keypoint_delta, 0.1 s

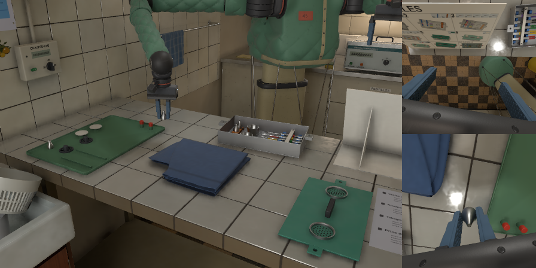R -149 482 1296, 0 100 0, -99 0 12, 24. L 627 191 1199, 0 100 0, -74 0 67, 110. Base. Camera 589, 0 40 92, 100 0 0

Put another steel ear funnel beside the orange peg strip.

R564506506476499501525500498 L500501500 B500500500
